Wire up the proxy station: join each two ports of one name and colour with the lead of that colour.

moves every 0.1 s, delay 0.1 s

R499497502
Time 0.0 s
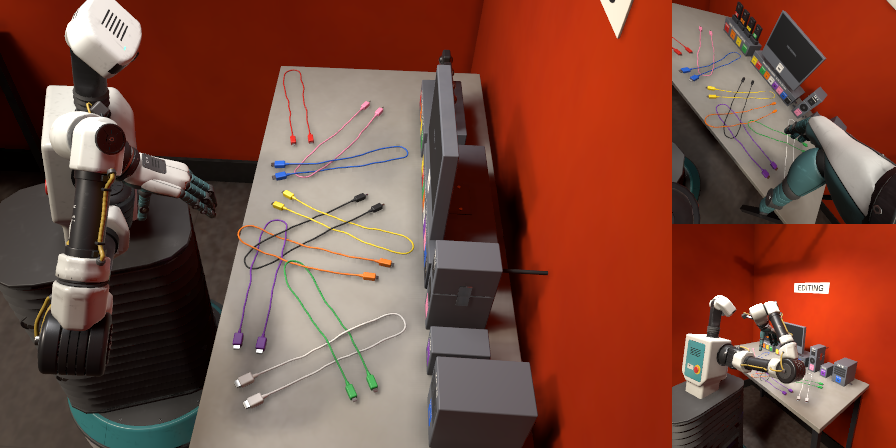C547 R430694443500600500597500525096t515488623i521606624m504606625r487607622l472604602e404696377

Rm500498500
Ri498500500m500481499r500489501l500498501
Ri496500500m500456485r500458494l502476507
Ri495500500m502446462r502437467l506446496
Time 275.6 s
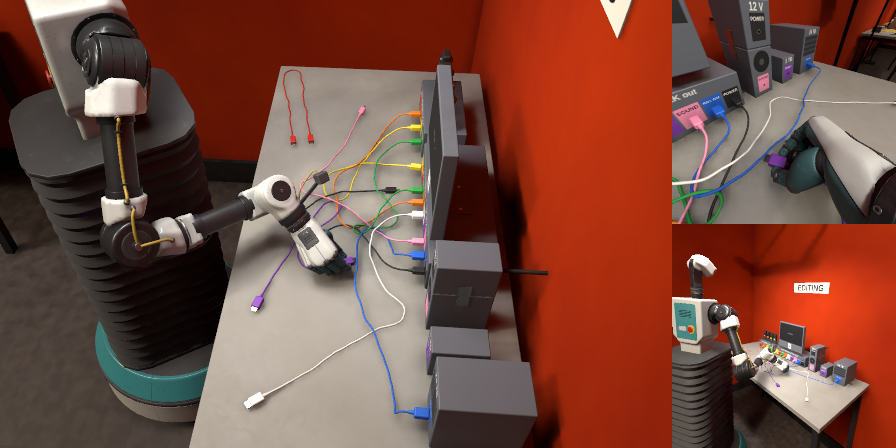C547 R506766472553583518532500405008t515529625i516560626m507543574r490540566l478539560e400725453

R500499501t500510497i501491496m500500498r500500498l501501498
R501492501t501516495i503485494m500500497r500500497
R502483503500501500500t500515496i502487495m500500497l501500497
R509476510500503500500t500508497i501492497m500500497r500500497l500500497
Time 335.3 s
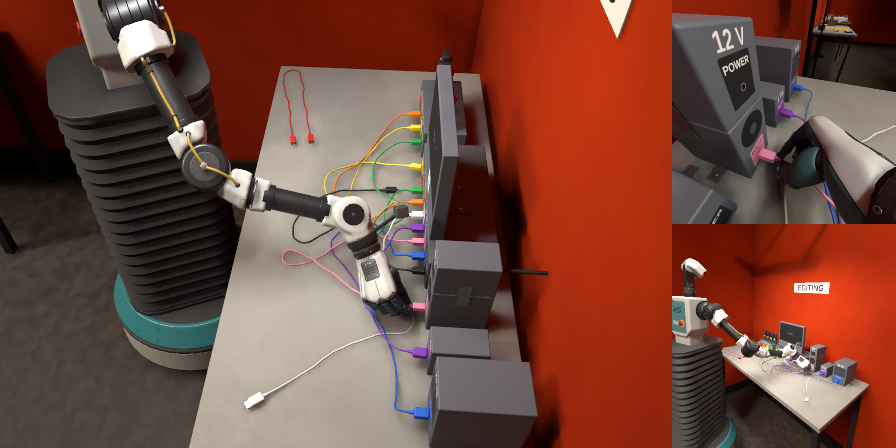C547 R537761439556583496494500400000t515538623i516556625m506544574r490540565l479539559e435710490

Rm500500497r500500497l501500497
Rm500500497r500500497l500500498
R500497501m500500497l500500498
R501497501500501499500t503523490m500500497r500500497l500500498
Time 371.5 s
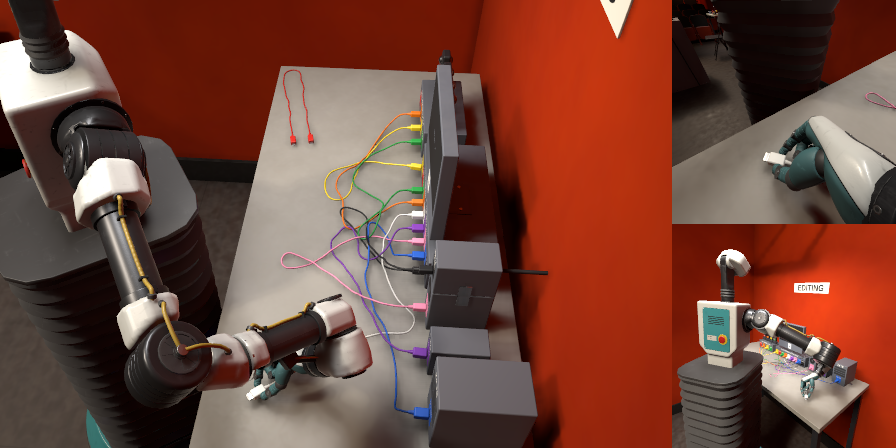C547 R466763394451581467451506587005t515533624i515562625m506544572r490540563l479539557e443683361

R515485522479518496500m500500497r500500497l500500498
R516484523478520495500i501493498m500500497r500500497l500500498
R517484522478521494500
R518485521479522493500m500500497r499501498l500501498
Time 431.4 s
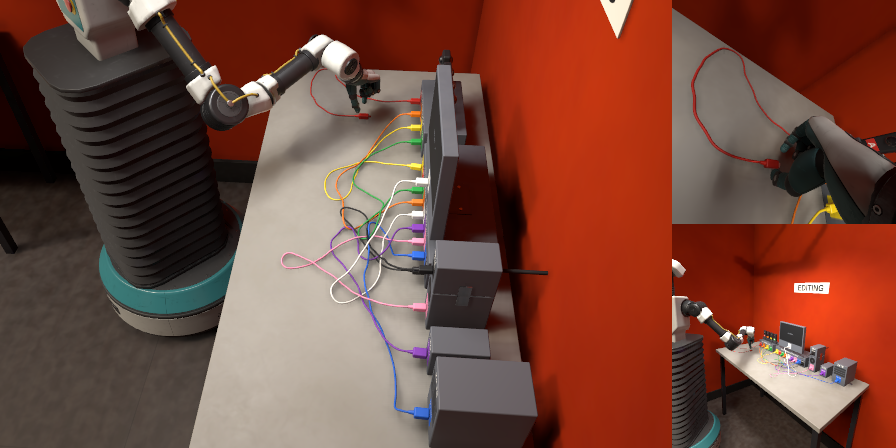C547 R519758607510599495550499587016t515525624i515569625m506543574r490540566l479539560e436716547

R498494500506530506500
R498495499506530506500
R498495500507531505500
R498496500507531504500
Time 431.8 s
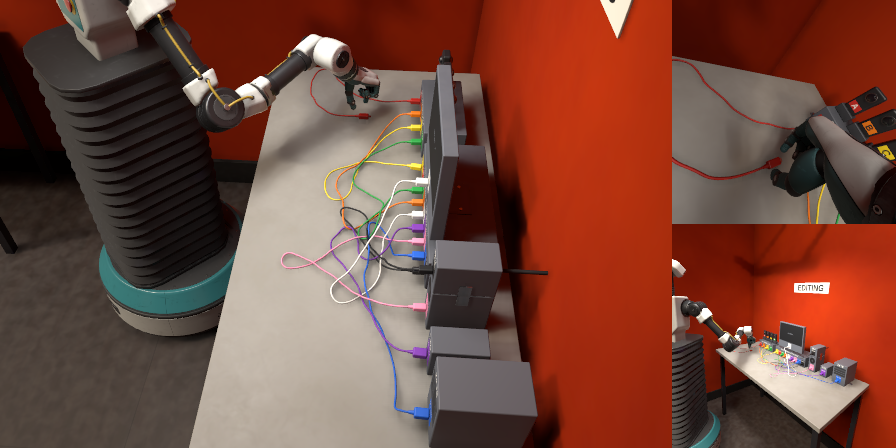C547 R518756607500600500581500558016t515525624i515569625m506543574r490540566l479539560e433719549

R497497500508530503500
R496496500508530502500
R495496499508530501500
R495497499508531500500
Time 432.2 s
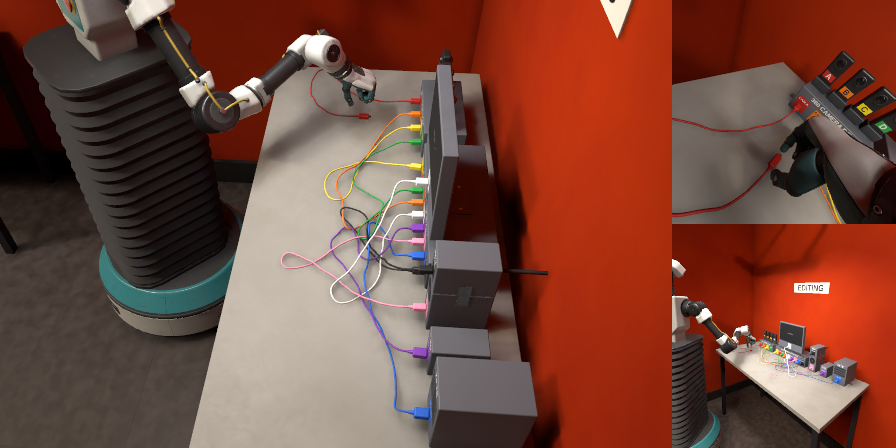C547 R518755607498599512598500519016t515525624i515569625m506543574r490540566l479539560e429723552

R496497500508531499500
R495497500508531499500
R495497500508530498500
R494498500508530497500
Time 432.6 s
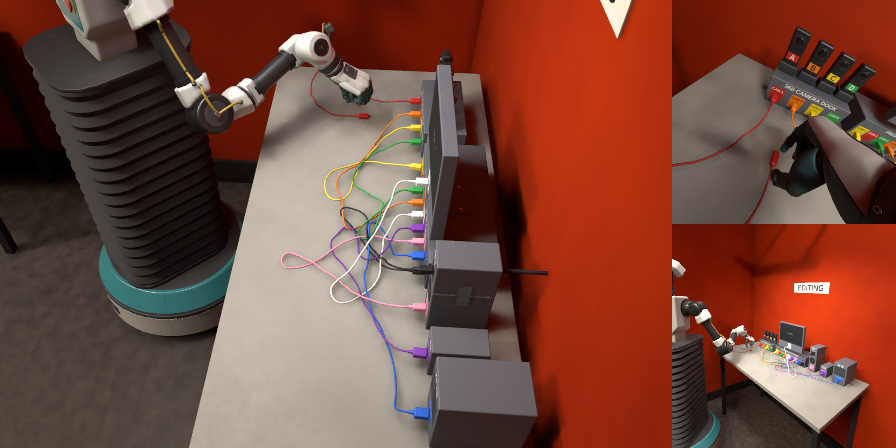C547 R516754607506597523597500476016t515525624i515569625m506543574r490540566l479539560e424728558

R494498501508530496500
R494498501507530495500
R493499501506530494500
R493499501505530494500
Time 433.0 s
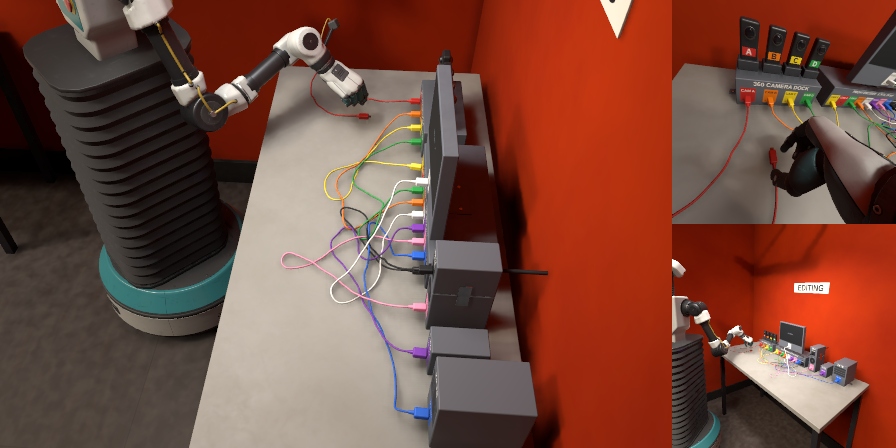C547 R515754607522593528579500438016t515525624i515569625m506543574r490540566l479539560e418733568

R493499502505530494500
R493498502504530493500
R493499502503529492500
R493500503503526493500
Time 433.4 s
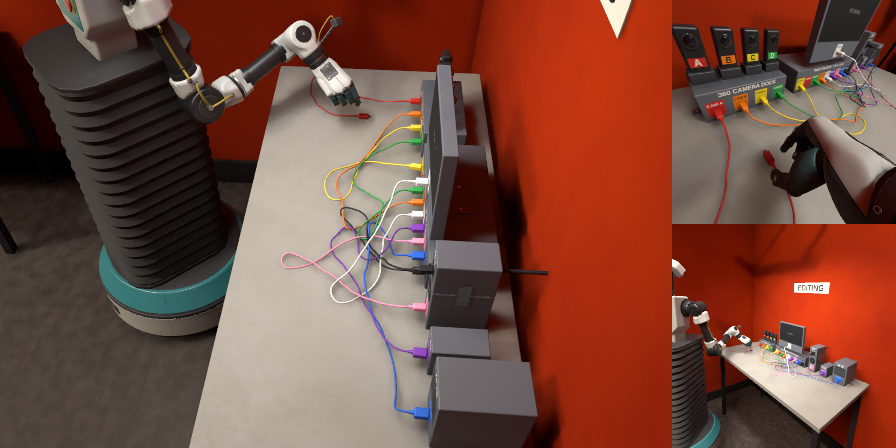C547 R513754607541589521546500411016t515525624i515569625m506543574r490540566l479539560e414735582

R494500503502522494500
R496501502501518495500
R499503500500513496500
R501503500500507498500
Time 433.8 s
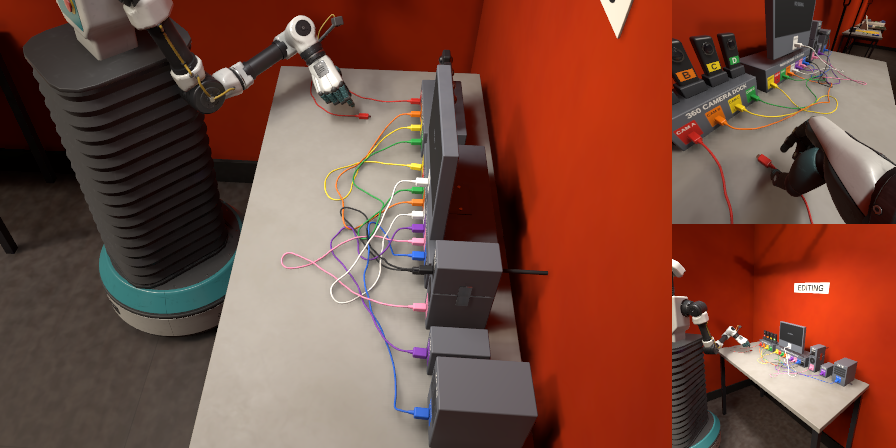C547 R511754608553584508515500401016t515525624i515569625m506543574r490540566l479539560e414735592

R501502500
hold
hold
hold
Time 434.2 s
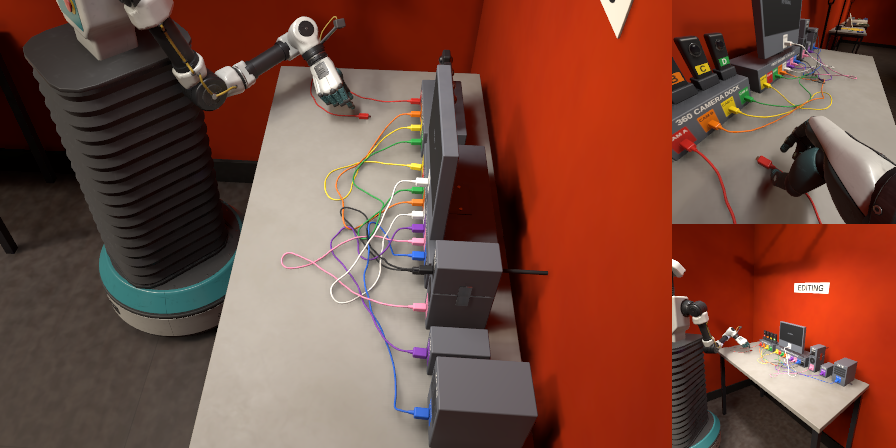C547 R512756608555583505509500400016t515525624i515569625m506543574r490540566l479539560e415735594

R506505500500505500500t500502500i500498500
R512512500501511500500t501508499i501493499m500500498r500500498l500501498
R515517500501513499500t500503500i500497500m500501500r501500500l500501500
R514518501500511499500t500498500i499502500m500500501r500500501l500500501
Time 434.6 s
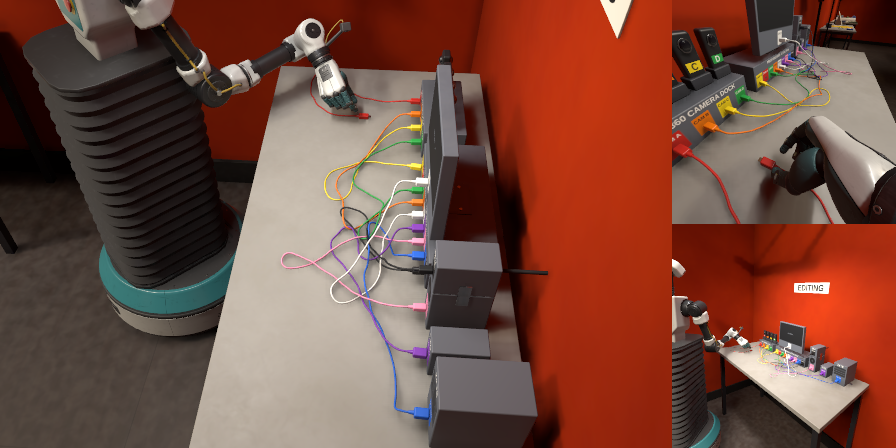C547 R515759607556583500499500400010t515529624i516565625m506543573r490540565l479539559e418733595

R510516500500507500500r500500501
R505513500
hold
R499502500
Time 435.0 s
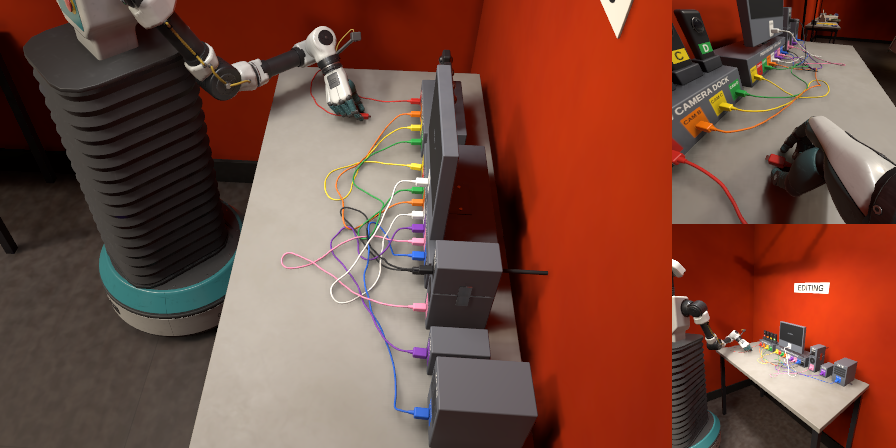C547 R519766607555583495491500400015t515526624i515568625m506543574r490540566l479539560e424730599

hold
hold
hold
Rt500505500i500496500
R499499500
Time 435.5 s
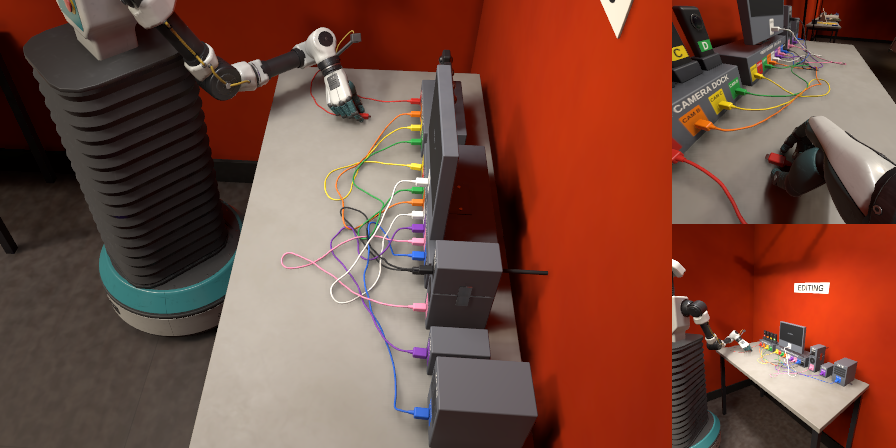C547 R519766607555583495491500400015t515526624i515568625m506543574r490540566l479539560e424730599

Ri500496500
Rt500503500i500496500
Rt499503500i500496500
Rt499503500i500496500
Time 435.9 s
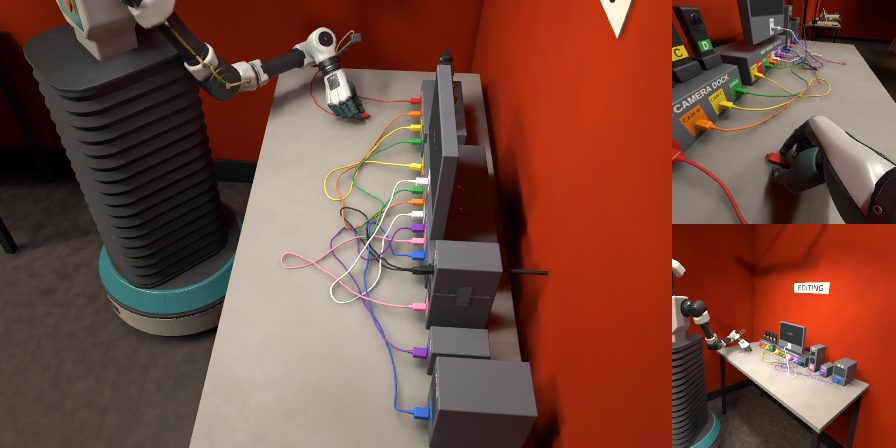C547 R519766607556583495491500400007t516531624i515563625m506543574r490540566l479539560e424730599

Rt499504500i500496500
R499498500i500496500
R499491499t499500500i500499500
R500482495t500506498i501494498m500500499r500500499l500500499
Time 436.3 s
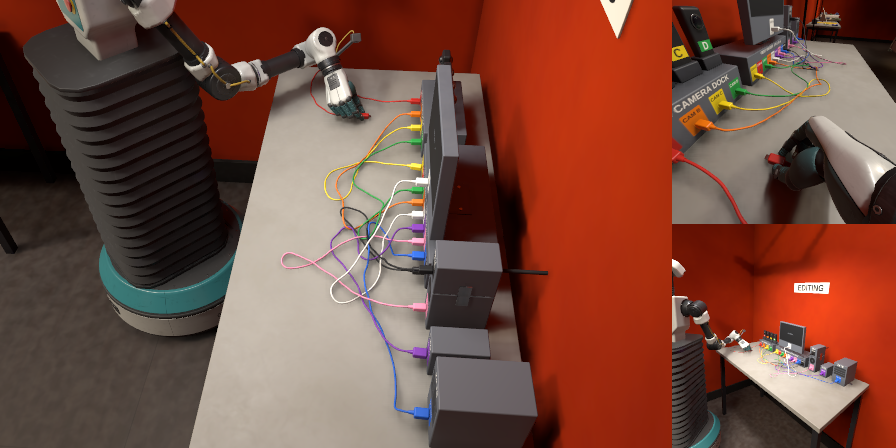C547 R519766607555583495491500400004t515533625i515560626m506543574r490540566l479539560e424730599

R504475483t501511496i502489496m500500497r500500497l501500497
R507474468t501508498i501493498
R511477454m500500497r500500497l501500497
R514482446m500500497r500500497l501500497
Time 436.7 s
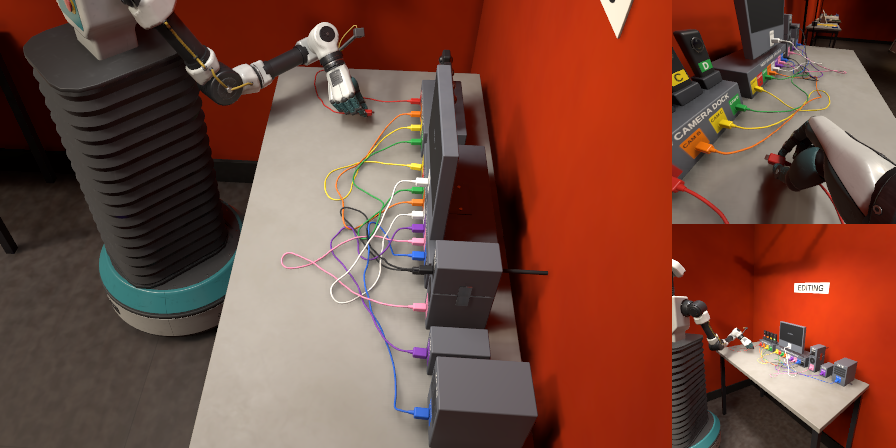C547 R522757598555583495491501400003t515533624i516559625m506543572r490540563l479539557e426730593

R515486441499499499500m500500497r500500497
R515489441m500500497r500500497l500500498
R515495441500499500500
R515500441500499500500m500500497r500501498l500501498
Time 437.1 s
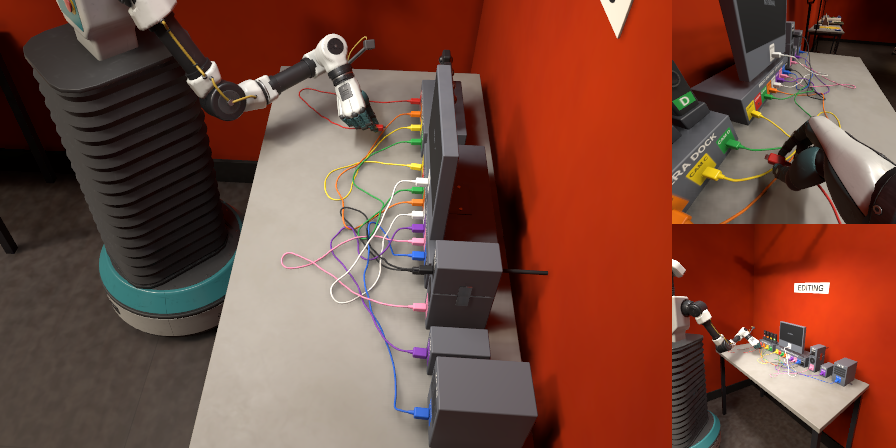C547 R528753574556583496492500400003t515533624i516559625m506544568r490540560l479539554e430728572

R514506441m500500497r500501498
R515509442t501509497i501491497m500500497l500501498
R516510448500499500500t501507498i501493498m500501498r499501498
R518510454t501509497i501491497m500501498l500501499
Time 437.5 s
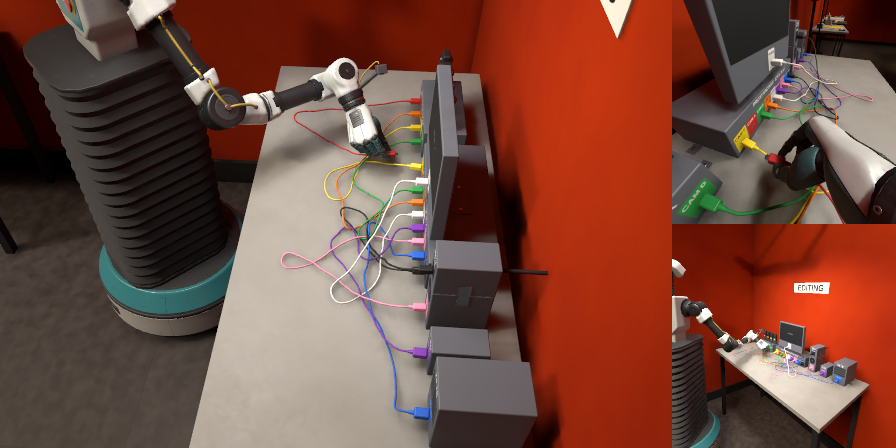C547 R535757550556583496493500400003t515534624i516559625m507544565r490541558l479540552e433720552

R520508467t502511497i502489496r500501499
R521505478t502512496i502488495r500502499l500501499
R518502490t502514496i503486495
R513500497t501516494i502485494
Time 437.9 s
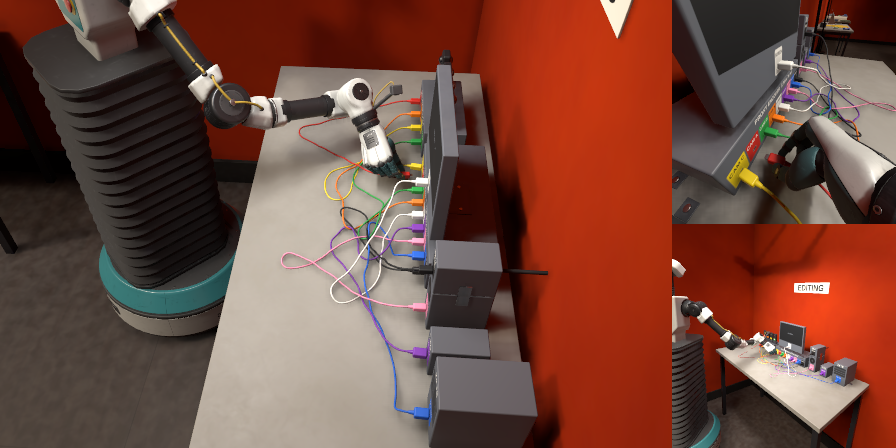C547 R543760537556583497494500400003t516534624i516559625m507545563r490542556l478542551e437715548

R506499501t501513496i502488496
Rt501508498i501493498
R499498501t501506498i501494498
hold
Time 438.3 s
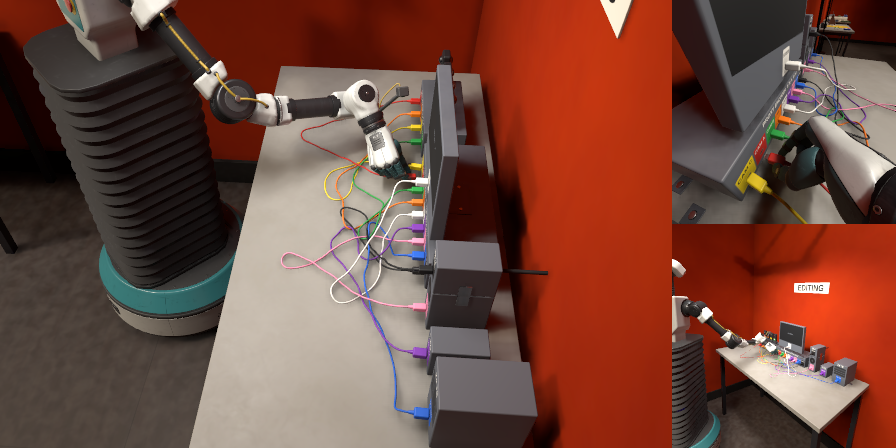C547 R546761537556583497494500400003t516534624i516559625m507545563r490543556l478542551e440715552

Rl500500501
hold
R499498500
R499498498t500508498i501493498
R500498496l501500500
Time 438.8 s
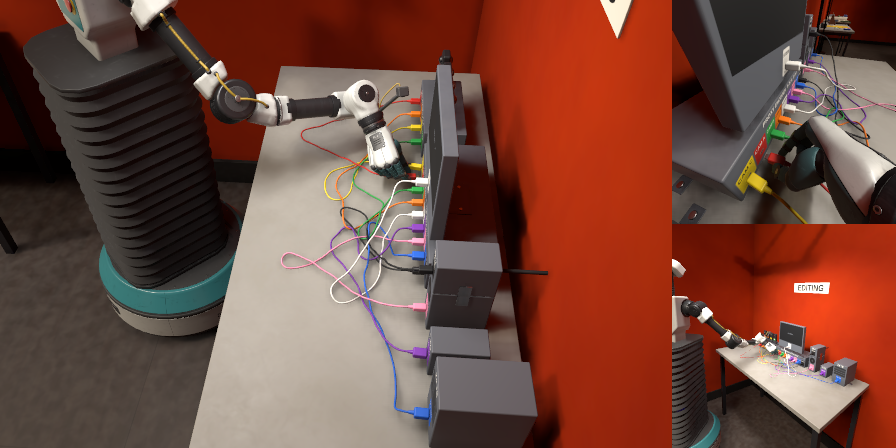C547 R546761537556583497494500400003t516533624i516559625m507545563r490543556l478542551e440715552

R501497497
R501497498i501492498l500500499
R502498499
R502498500
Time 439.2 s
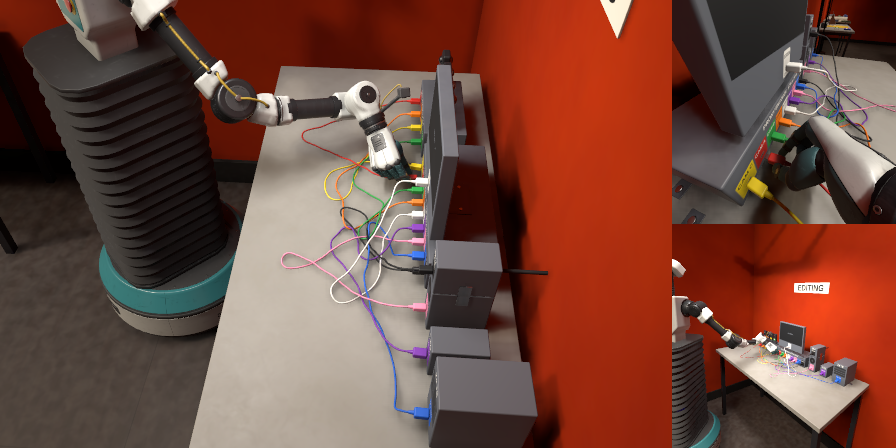C547 R546761536556583497494500400003t516534624i516559625m507545563r490543556l478542551e441714552

R502498501
R502498500
R502498500
R502498500
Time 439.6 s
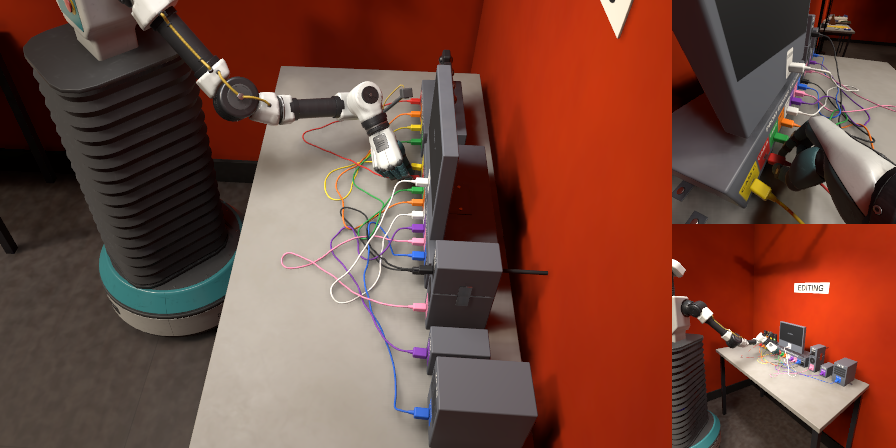C547 R548761536556583497494500400003t515534624i516559625m507545563r490543556l478542551e442714554

hold
R501498501t502509497i502490496
Rt503511497i502488496
Rt503513496i502486495
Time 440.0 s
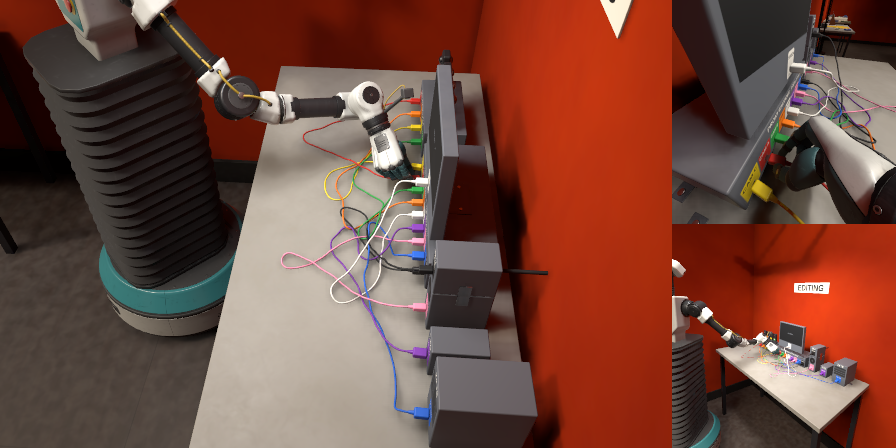C547 R548761535556583497494500400003t515534624i516559625m507545563r490543556l478542551e443714554

Rt503515495i502485494
R501498502501500499500t504524490i504476489l501500501
R503498504502502498500t505529487i506472486
R504498504t505529487i505471486l501500500
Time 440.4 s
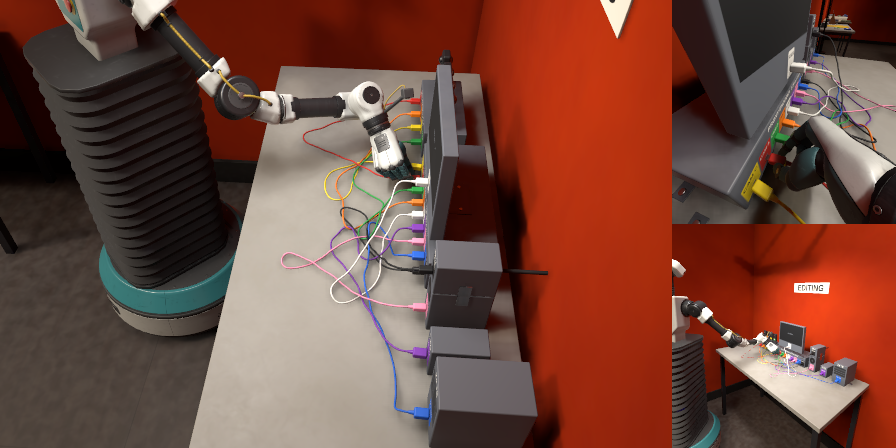C547 R548761535556583497493501400002t515535623i517559625m507545563r490543556l478542551e443714554

Ri504470485
R503498503500500499500
hold
hold
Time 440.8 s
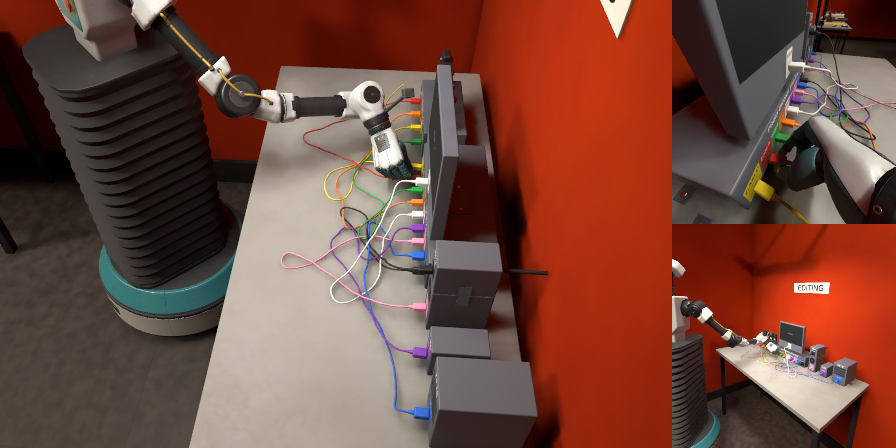C547 R549761536557582496491501400001t514536623i516559625m507545563r490543556l478542551e443714556

R505498505502501498500
R507498506503503497500
R509497507503504497500
R511497507503503497500t508527488i506470485
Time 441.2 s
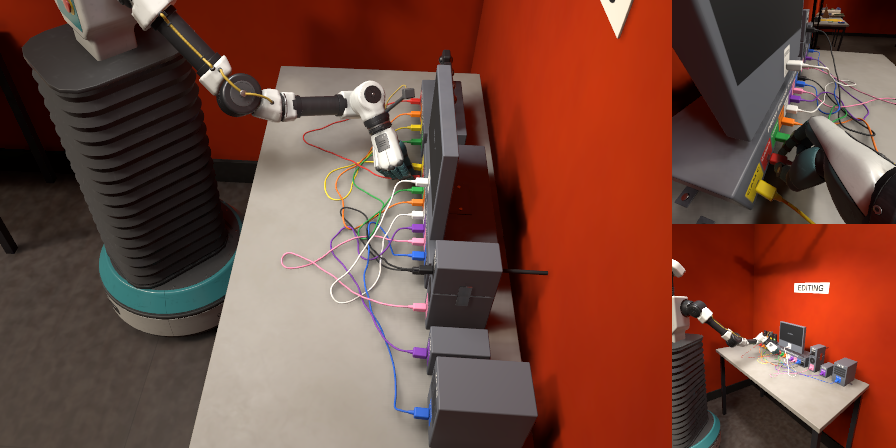C547 R549761536558581496488504401001t513536623i516560625m507545563r490543556l478542551e444714557

R508498505502502498500
hold
hold
hold
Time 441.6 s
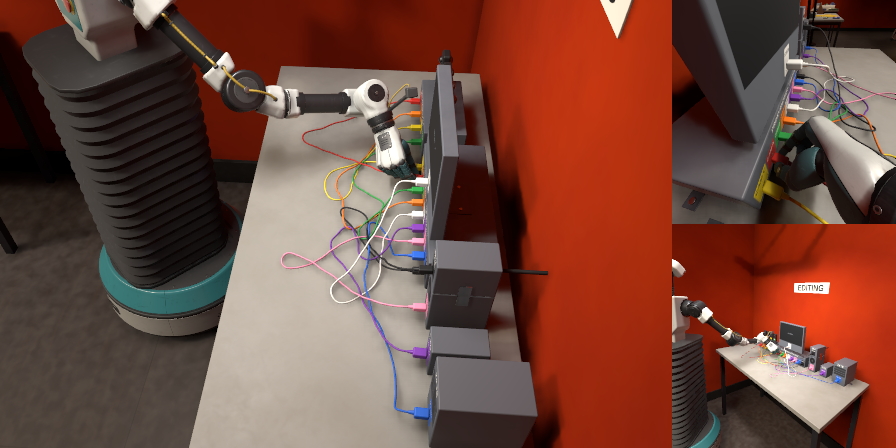C547 R551761537559581495485506401001t514536623i515560625m507545563r490543556l478542551e446713560

hold
R505498504501500499500
R507498504502501498500
R508499504503502497500
R508499504t505528487
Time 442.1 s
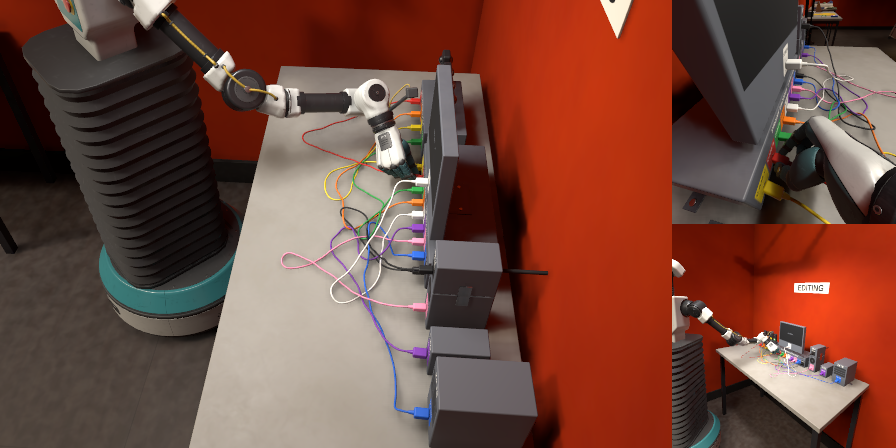C547 R551761537559580495483507402001t513536623i515560625m507545563r490543556l478542551e447713560

hold
hold
hold
R506498505t508525489
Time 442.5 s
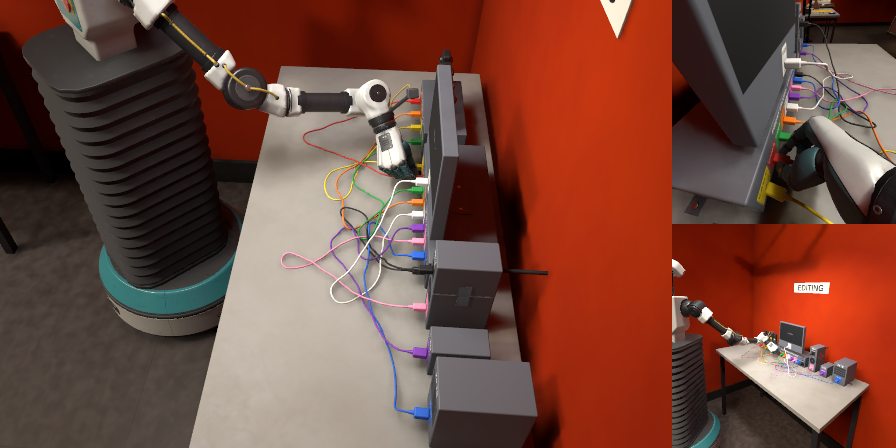C547 R552761536560580495481508402000t510538622i515561626m507545563r490543556l478542551e447713561

hold
R505498505t507519493i505475490
R503498503t502507498i501491497
R500498501t500499500i500501500
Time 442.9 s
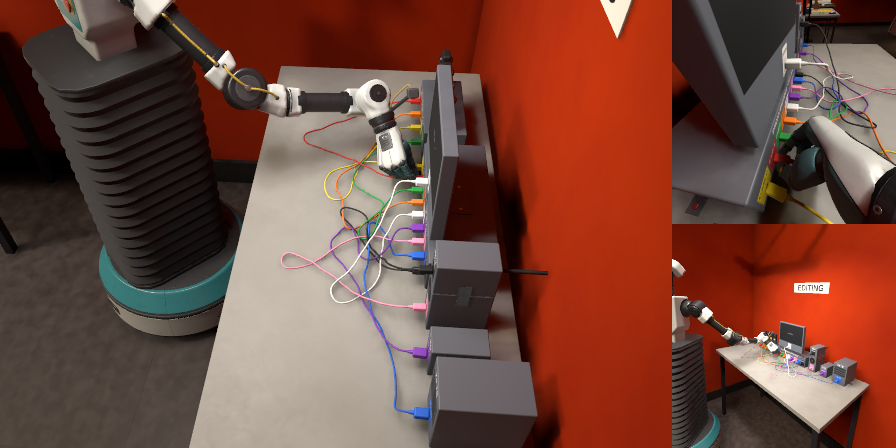C547 R552760536560580495482508402000t510539622i515562626m507545563r490543556l478542551e447713561

R499498500t500497500i500502500
R498498500t501495500i500503500
R497497501t503487501i500508499m500498503r500498503l500498504
R494494501t504488502i500508499m500499507r500497504l500499503
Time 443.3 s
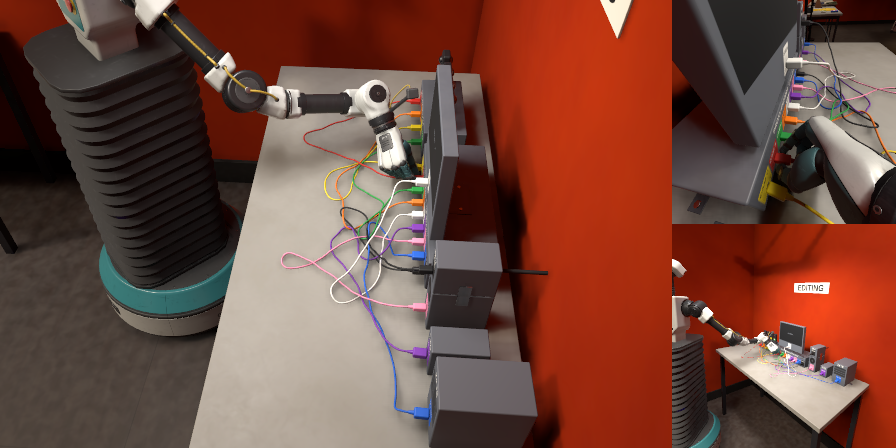C547 R552761536561579496483509402006t510534622i515566626m507545563r490543556l478542551e446713559

R486490501i500504500m500501507r500498506l500498506
R477485501500500501500t502497501i500499500m500500506
R466483501500500506500i500498500m500500505l500500503
R458482501500500510500t501499500m500500502r500500502l501500502
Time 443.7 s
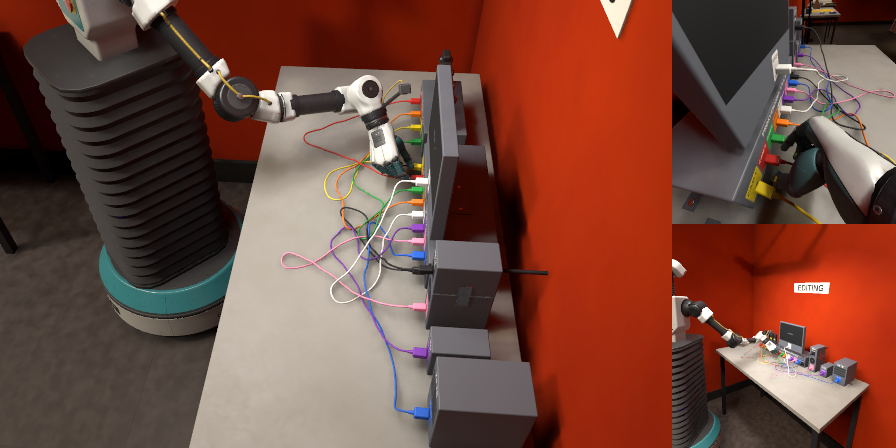C547 R545757537560580496482508402018t514524624i515571625m507544571r490540563l478539557e442714553

R453486501499500514500m500500502r500500502
R451491500499499517500r500500502
R455494500499499516500r500500502l500500501
R461495499500499513500
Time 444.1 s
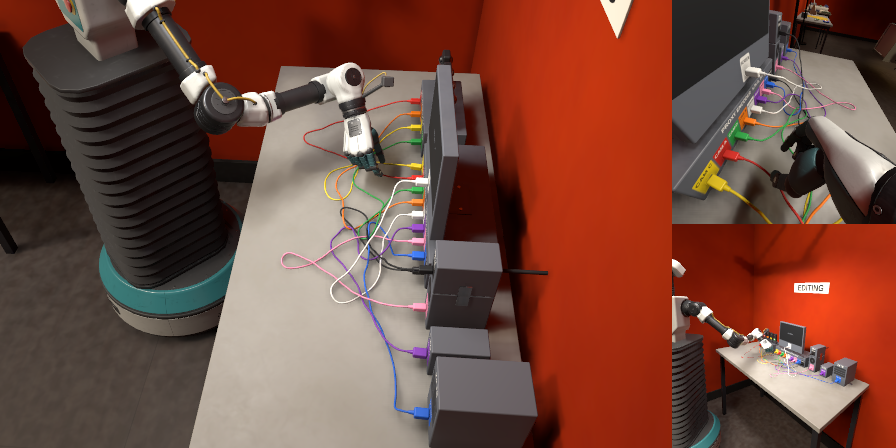C547 R526753537544590496482504402019t514523624i515571625m507543574r490540565l479539559e435708536

R468496499500500510500
R474497500500500507500
R484498501500500504500
hold
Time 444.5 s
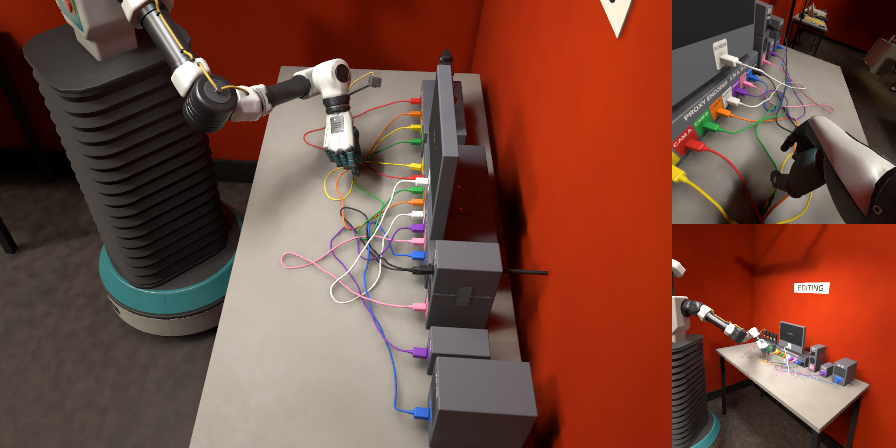C547 R514752536533594495482502402019t514523624i515571625m507543574r490540566l478539559e434696524

hold
hold
hold
hold
R509498503499500499500
